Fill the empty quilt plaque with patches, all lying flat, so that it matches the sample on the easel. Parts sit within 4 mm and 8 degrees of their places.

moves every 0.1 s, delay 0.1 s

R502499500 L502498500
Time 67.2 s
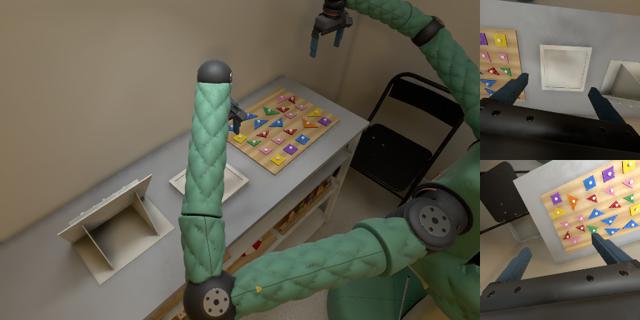C549 R573654519501600501420501440110e682653554 L483670418498600498420497441110e487669304

R503499501 L503499501
R506499503e504496500 L505500502500500500493
R511498506e514489500 L509503504
R517497510e522484500 L514505507500500500493
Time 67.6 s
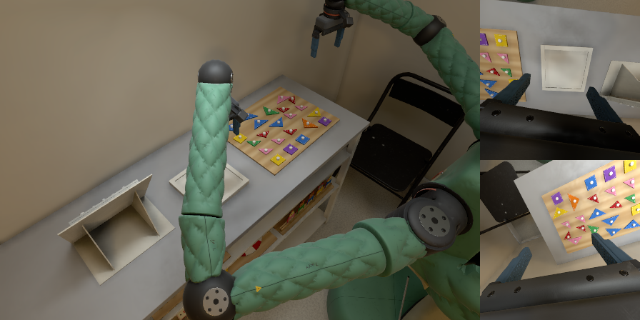C549 R574654520502600501420502440110e683653554 L483671418498600498420497441103e487669305

R523498515e530480500 L519509510
R526498518e536476499 L521511513500500500491
R530499521e541474497 L524513515
R533499523e543475495 L527515516500500500489
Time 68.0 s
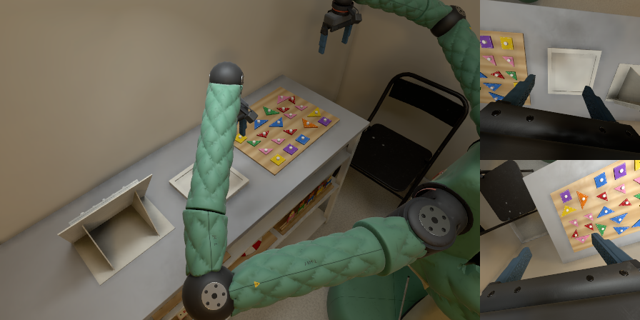C549 R583654526502600501420502440110e696644554 L491675423498600497420497441087e486669307

R536498525e545474492 L530516517
R538498526e542482493 L531517518500500500490
R540498529e540496497 L533518519
R540499529e537499497 L532518520501500500489
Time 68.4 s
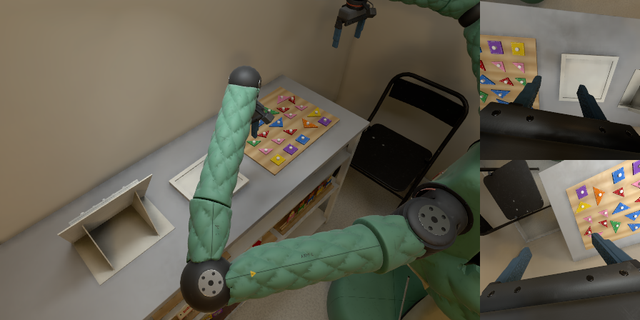C549 R598654537501600501420501440110e717633551 L503683430498600497420496440066e484669313

R540499529e537497494 L532520520
R541498528e535502495 L533520520500500500491
R539498526e530510498 L531517519
R536498525e526512499 L529516518500500500493
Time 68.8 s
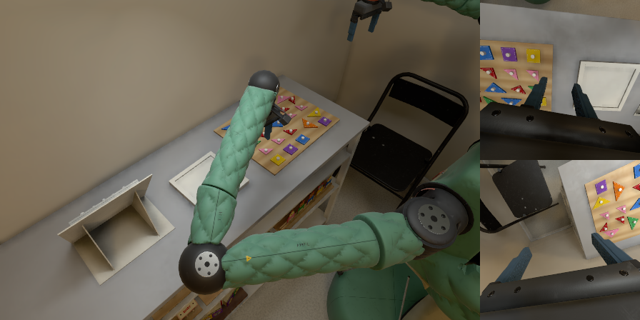C549 R614654549501600500420501440110e734633549 L516691439497600497420496440046e482669321

R534499524e524512499 L527516517
R532499522e521511498 L526514515501500500495
R528499519e517509498 L522511513
R524499516e513508499 L519510511
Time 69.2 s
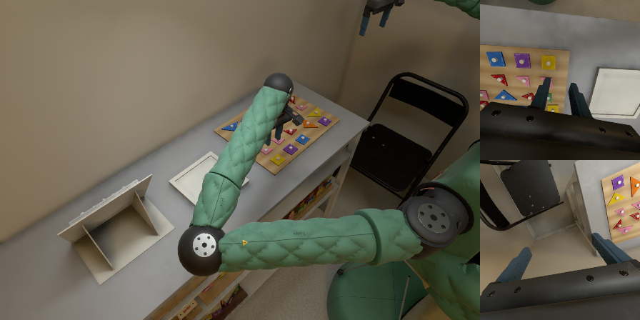C549 R627654559501600500420501440110e746637547 L526698446497600498420496440034e480669331

R517498511 L514506508
R511499507 L510504505
R506499503 L505502502
L502500500500500499503
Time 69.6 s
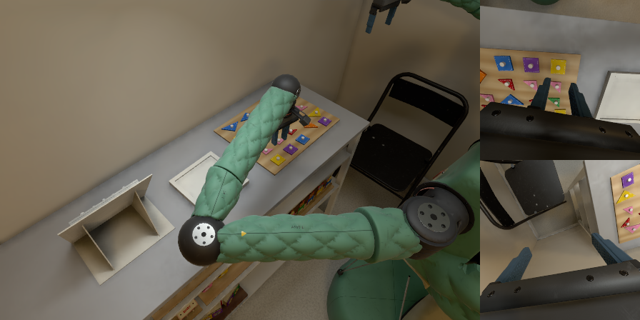C549 R633654564501600500420501440110e752639547 L531701449497600498420496440034e479669337

R501498499
L501498499500500500495
hold
hold
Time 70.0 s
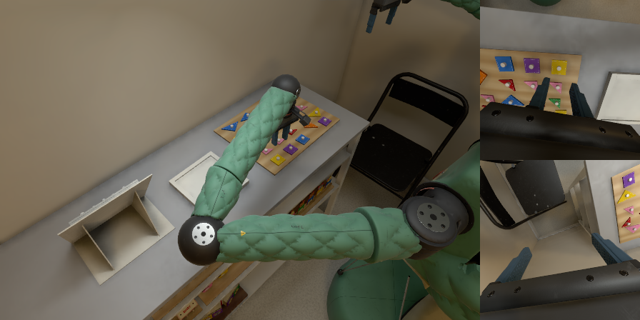C549 R634654564501600500420501440110e753640546 L532701449498600498420497440033e479669337

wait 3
R501498498 L501498499
R501497498 L501497499
hold
R501498499
hold
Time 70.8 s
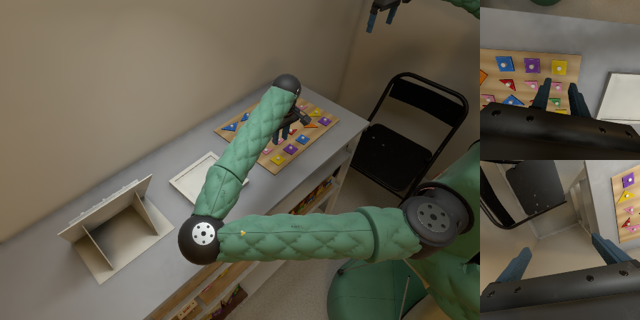C549 R634653563501600500420501440110e752639546 L532701449498600498420497440032e479669337

hold
Le500496502
Le501488500
Le502483498
Le503481498
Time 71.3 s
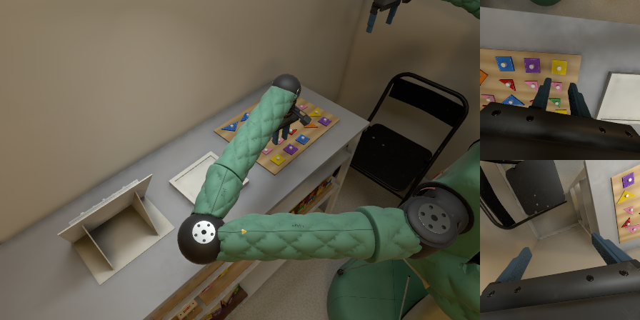C549 R634653563502600500420501440110e753639546 L532701449498600498420497440032e479667337

Le503482499
Le503480499
Le503480499
Le504481500
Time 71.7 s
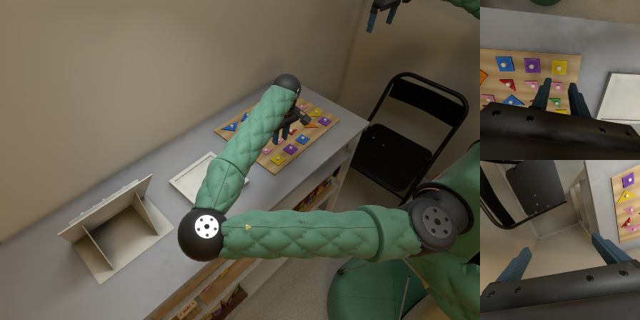C549 R634653563502600500420501440110e752640546 L532701449498600498420497440032e481659335

Le504480500
Le504480500
Le505479501
Le505480501
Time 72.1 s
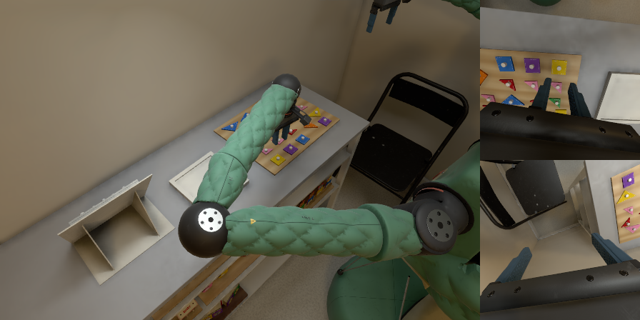C549 R634653563501600500420501440110e752640546 L532701449498600498420497440032e483650333

Le505479501
Le506478502
Le507478502
Le507477502
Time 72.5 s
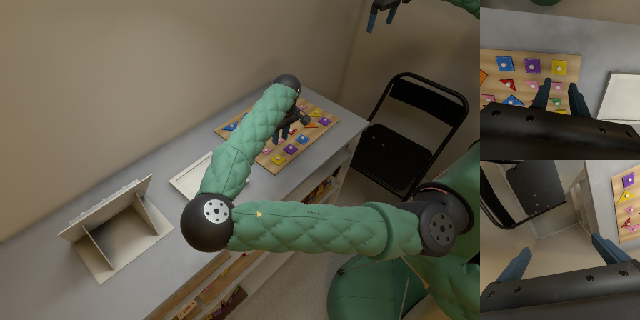C549 R634653563502600500420501440110e752640546 L532701449498600498420497440032e485641331

Le508476503
Le508476504
Le509476504
Le510474505
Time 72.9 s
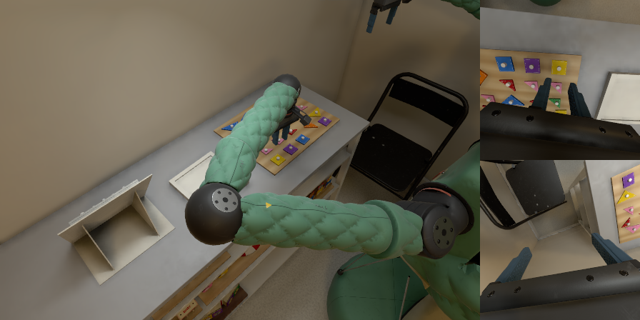C549 R634653563501600500420501440110e752640546 L532701449498600498420497440032e489632331

Le511474505
Le512473506
Le513472507
Le514472507
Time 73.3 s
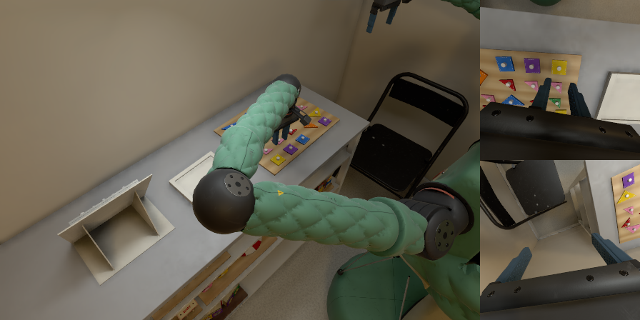C549 R634653563501600500420501440110e752640546 L532701449498600498420497440032e494621330

Le515472508
Le512478508
hold
hold
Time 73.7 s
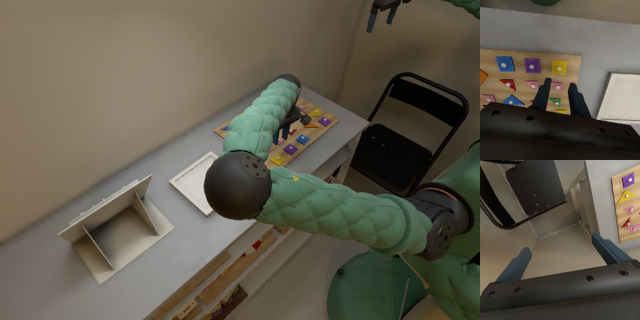C549 R634653564501600500420501440110e752640546 L532701449498600498420497440032e500609331

hold
L500503499
L501508499500500500503e491512507
L501514499e485522508
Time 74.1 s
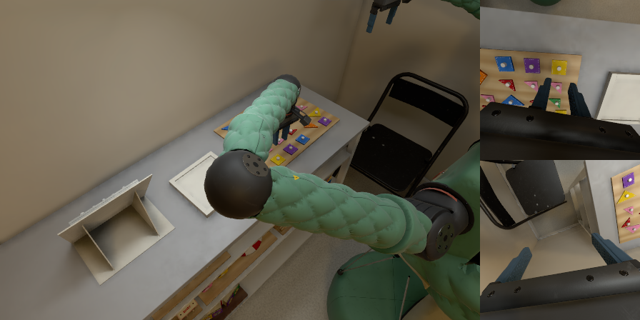C549 R634653563501600500420501440110e752640546 L532702449498600498420497440032e500610331

L501519499500500500495e482528509
L501524499e482529510
L501527499500500500490e482531511
L501525499e484530510
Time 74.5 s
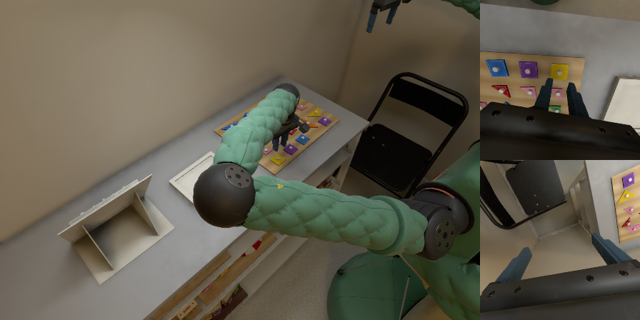C549 R634653564502600500420501440110e752640546 L532711449498600497420497440025e494620333

L502522499e486529509
L502516499e489524507
L501511499e492518506
L500504499
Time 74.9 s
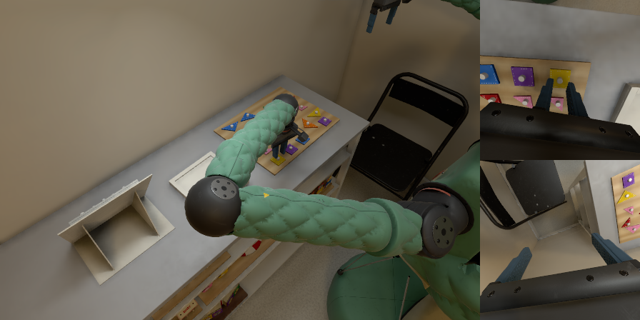C549 R634653563502600500420501440110e752640546 L532719449498600497420497440025e489631335

hold
hold
L501501500e497506506
L501504500e495511506
L501508500e494514506
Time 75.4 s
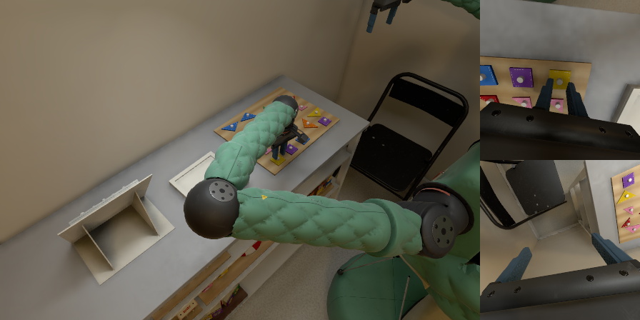C549 R634653563501600500420501440110e752640546 L532720449498600497420497440025e487634335

L500509500501501500500e494514506
L500508500e494514505
L501505499e495512505
Le497508505
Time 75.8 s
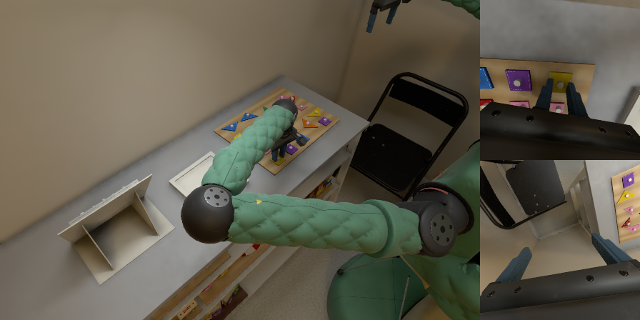C549 R634653563501600500420501440110e752640546 L532724449498600498419497441025e485641335

hold
hold
L501499499500500500496
hold
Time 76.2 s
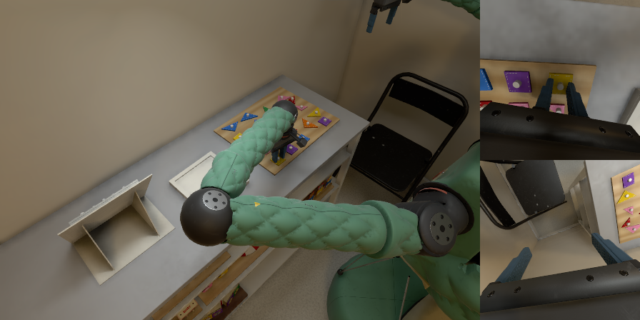C549 R634653563501600500420501440110e752640546 L532725449498600498419497441025e485642335

hold
L500499500500500500496
hold
L500498499500500500496
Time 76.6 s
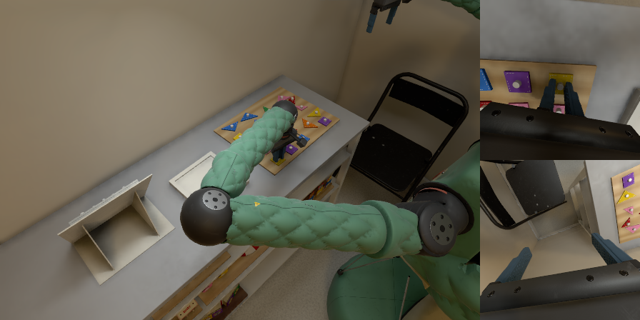C549 R634653563501600500420501440110e752640546 L532725449498600498419497441017e485642335

hold
L501499499500500500497
hold
L501499500500500500497
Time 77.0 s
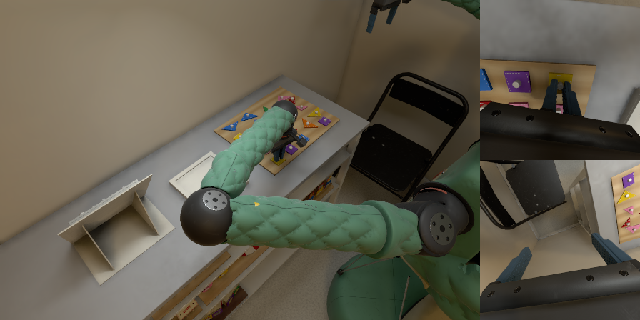C549 R634653563501600500420501440110e752640546 L532725449498600498419497441011e485642335

hold
hold
L500499499
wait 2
L501493499
L500486499
L498479499
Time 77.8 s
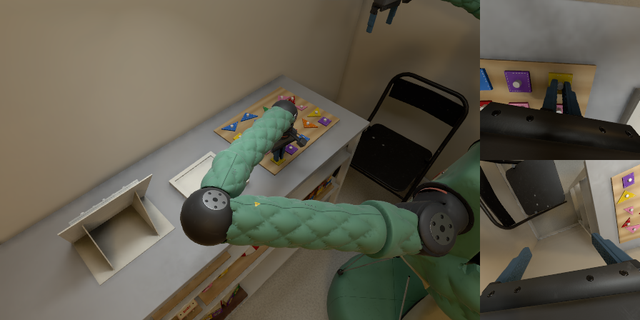C549 R634653564502600500420501440110e752640546 L532724449498600498419497441011e485642335

L494475498
L485476498e502496493
L476482498e502499491
L467491497e500505490
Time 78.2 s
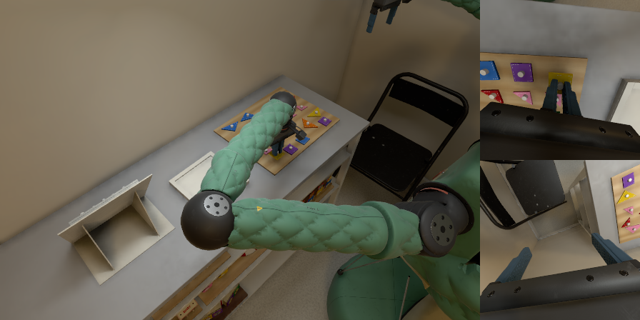C549 R634653563501600500420501440110e752640546 L529715449498600498419497441011e486640332

L459496496500499500500e499511488
L453499495e498512488
L451499494e497519489
L452499494e496522491
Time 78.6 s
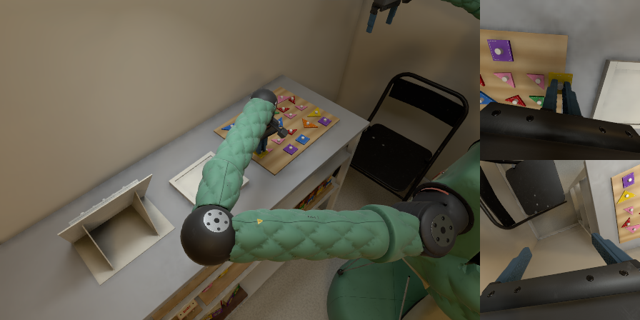C549 R634654563502600500420501440110e752640546 L513713448498600498420498440011e486644325

L451499494500499501500
L451498495
L452498495
L454499496
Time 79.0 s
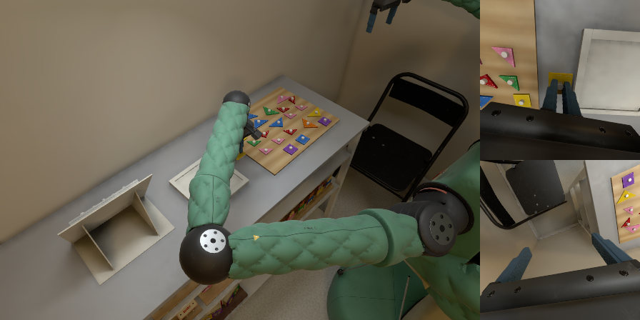C549 R634653563502600501420502440110e753640546 L490713445498600498420497440011e485653318

L457499497e499501505
L465502497e499499506
L473506497500499501500
L484510498
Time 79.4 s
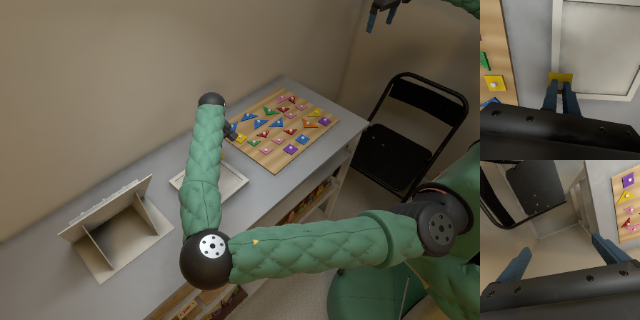C549 R634653563502600500420502440110e752640546 L474714444498600498420497440011e485653318

L493512499
L498511500
L500508500
hold
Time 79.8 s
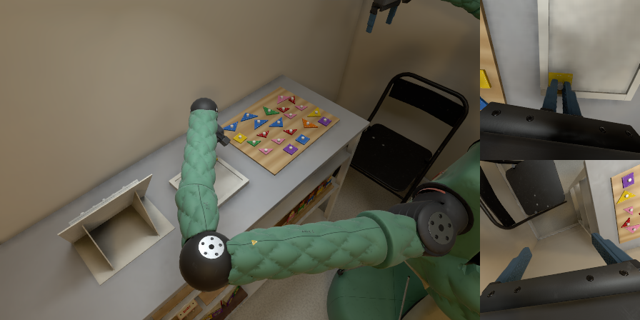C549 R634653563502600501420502440110e752640546 L469719444498600498421497439011e485655318

hold
hold
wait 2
L502498500
hold
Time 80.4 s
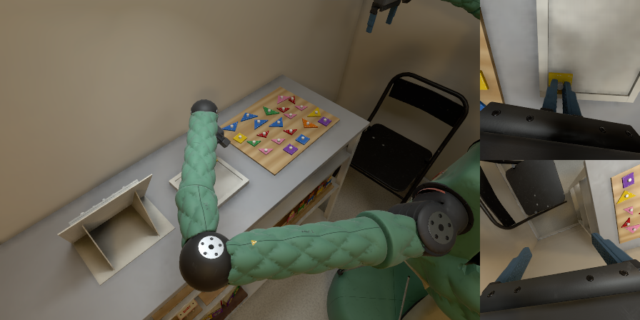C549 R634653563502600501420502440110e752640546 L469721444498600498421497439011e485656318

hold
hold
L501500500
L501503500500501500500
L501504500
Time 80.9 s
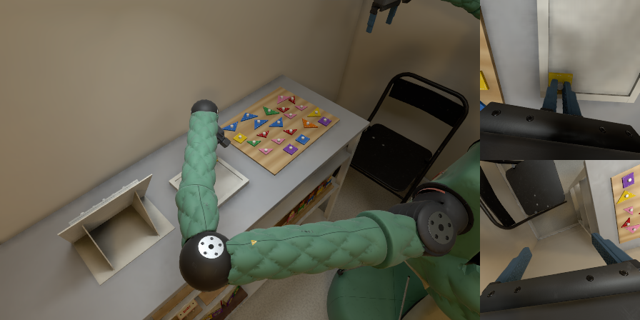C549 R634653563502600501420502440110e752640546 L470721444498600498421497439011e485656318

L501503500
hold
L502499500
L502499500
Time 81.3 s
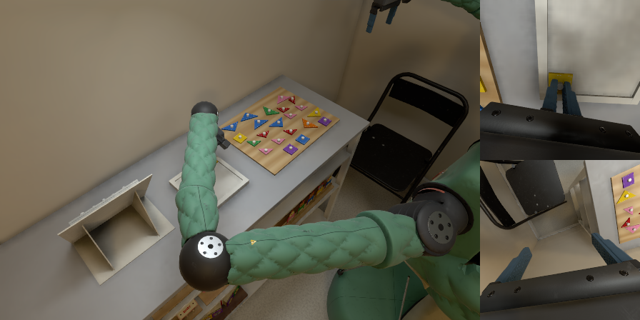C549 R634653563502600501420502440110e752640546 L470723444498600498420497440011e485656318

hold
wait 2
L501498500
L501498501500499500500
hold
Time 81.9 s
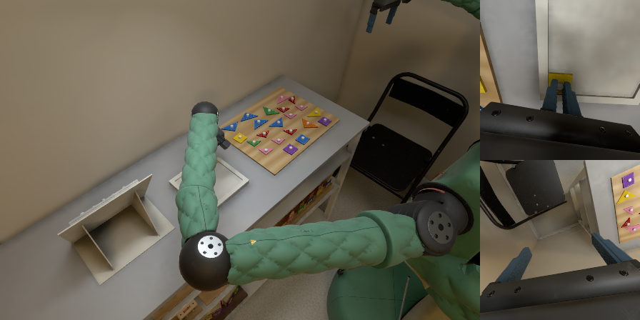C549 R634653563502600501420502440110e752640546 L470723444498600498420497440011e484656318

L501498501
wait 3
L501498500500500500508
hold
hold
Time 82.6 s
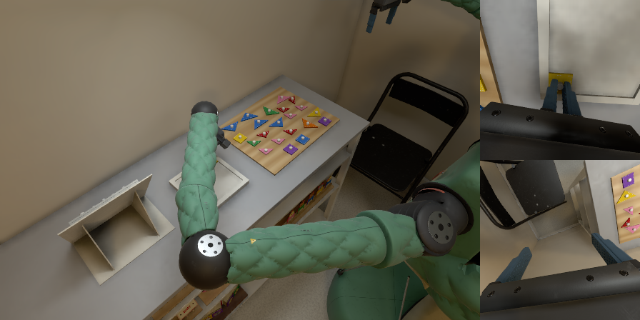C549 R634653563502600501420502440110e752640546 L470723445498600498421497439011e484656319

hold
hold
hold
L501493499
L501488499
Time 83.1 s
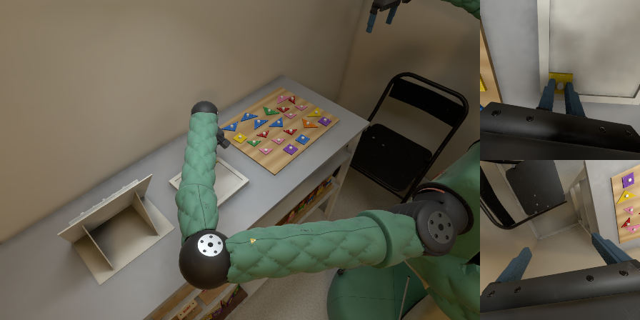C549 R634653563502600501420502440110e752640546 L470723445498600498421497439019e484656319

L503482500e500491506
L508479501
L516479503500500501500
L525485506500500501504
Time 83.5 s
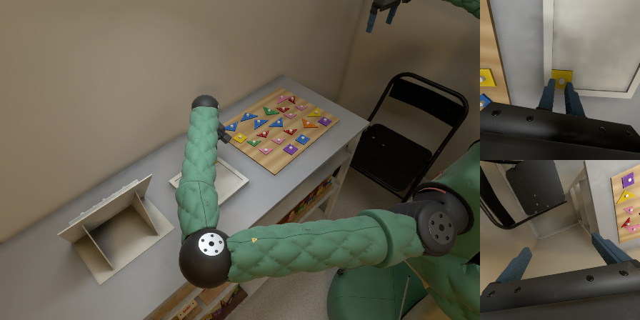C549 R634653563502600501420502440110e753639546 L471716445498600498421497439019e485654319

L535491509
L543496511e498490517
L549498511e498488520
L553498512e498488522
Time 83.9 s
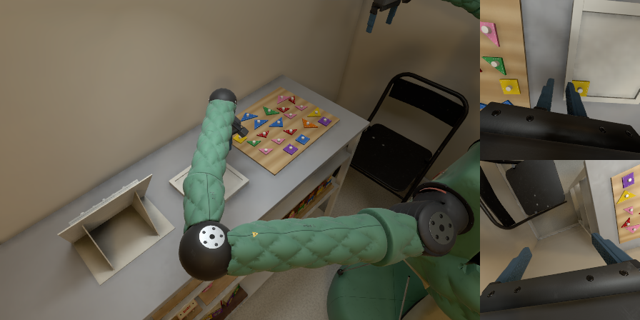C549 R634653563502600500420502440110e753639546 L486713449497600498421496439023e485651321

L555498512e498488525
L554498512500501499500e499487528
L555497513e499485531
L555498513e500486533
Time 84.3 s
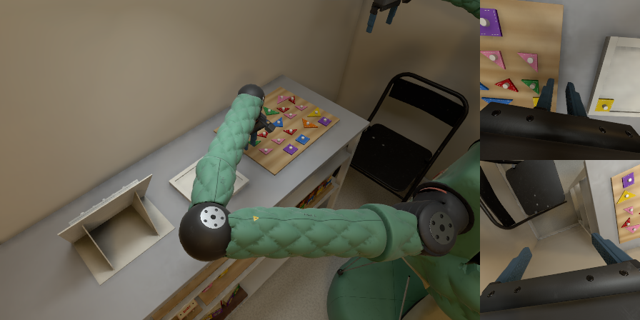C549 R634653563502600500420502440110e753639546 L508713454497600498420496440023e484646329

L555498512e500485535
L554499511500500500504e501485536
L550498510e502485536
L545501509500501499497e502488535
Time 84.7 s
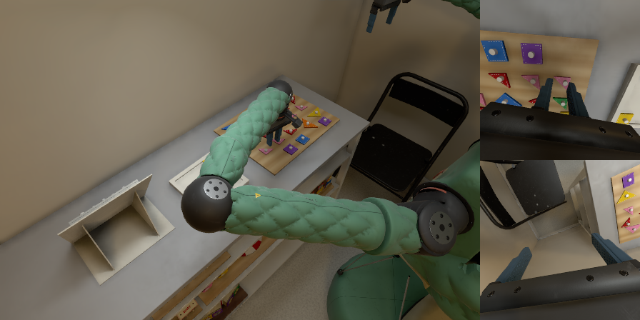C549 R634653563502600500420501440110e752639546 L530713459497600497420496440027e485639341

L536503508e502492530
L527507505
L517512503
L509513501
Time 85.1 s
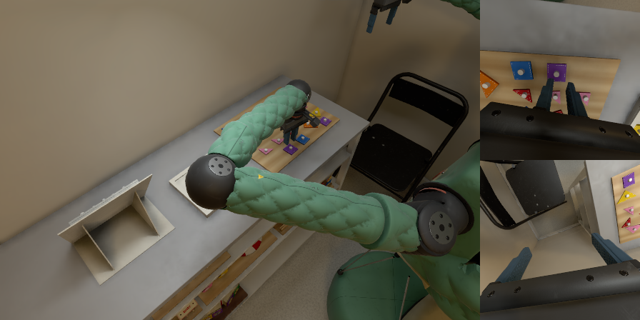C549 R634654564501600500420501440110e752640546 L544716463497600497420496440024e486635354

L504511500
L502508499
hold
hold
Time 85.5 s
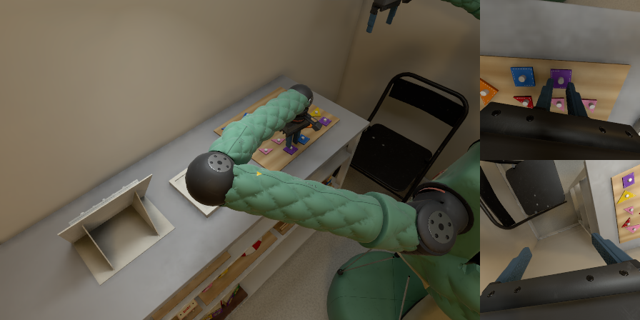C549 R634653564501600500420501440110e752640546 L546720463498600498420497440024e485636355

L500499499
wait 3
L499499499
L499499498
L499499498
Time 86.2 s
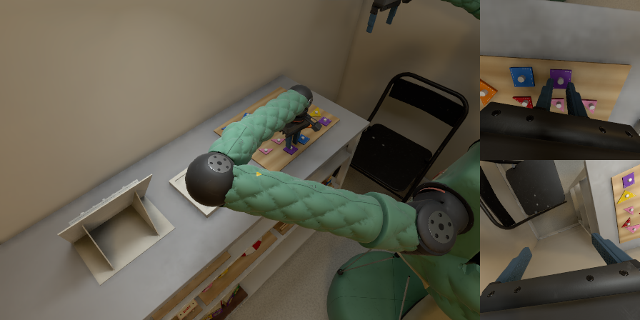C549 R634653564501600500420501440110e752640546 L545720463498600498420497440024e485637355

hold
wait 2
L501501499
L501504499
L501507499
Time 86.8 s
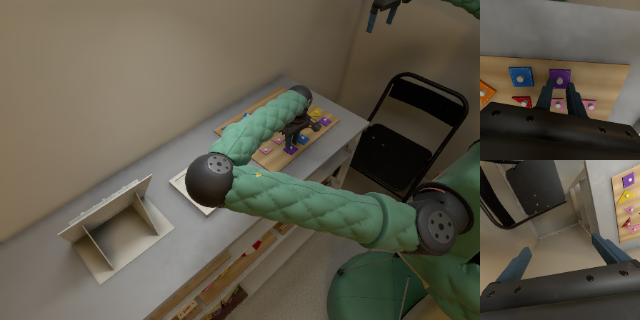C549 R634653564501600500420501440110e752640546 L545721463498600498420497440024e485637355

L500508499
L501507499e499501507
L501505499
L501502499
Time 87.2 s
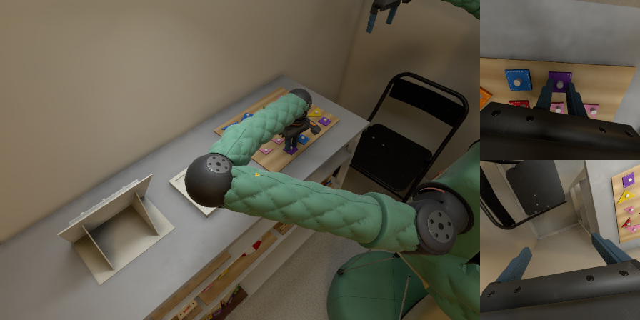C549 R634653564501600500420501440110e753640546 L545724463498600498420497440024e485638356

L500501499
hold
L500499499500500500496
hold
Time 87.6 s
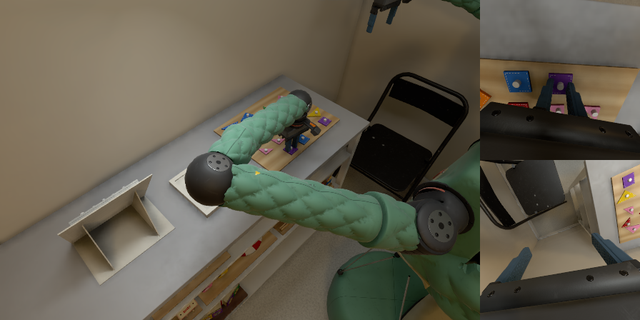C549 R634653564501600500420501440110e753639546 L545725463498600498420497440024e485638356

L500499499500500501496
hold
L501498499501500500496
hold
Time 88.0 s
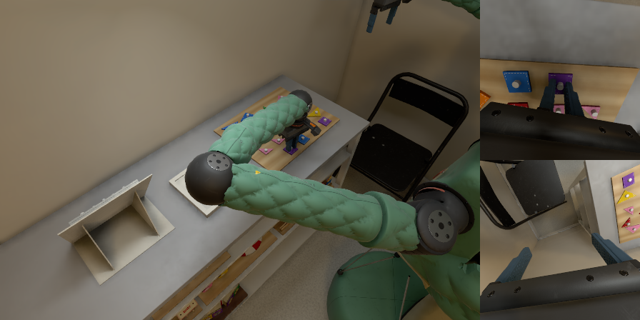C549 R634653564501600500420501440110e753639546 L545725463497600497420496441017e485638357

L500499499500500500497
hold
L500499499500500500497
hold
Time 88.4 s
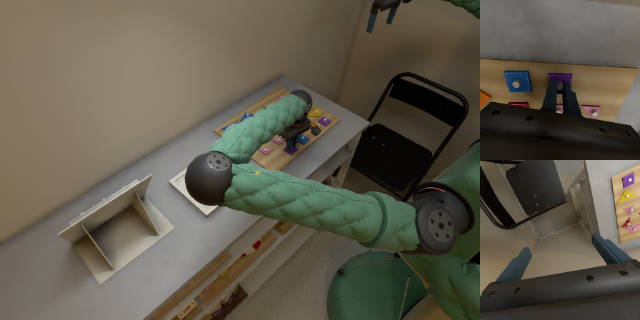C549 R634653564501600500420501440110e753639546 L545725463497600498420496441011e485638357

hold
hold
L500493499
L500486499
L498479498
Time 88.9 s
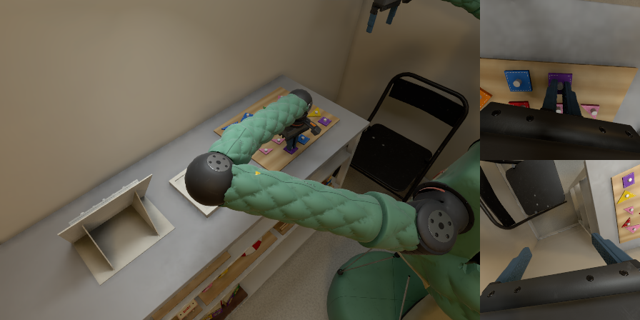C549 R634654564501600500420501440110e753639546 L545723463497600498420496440011e485638356

L496475497
L491476495500500499500
L486482493e501499488
L479490490
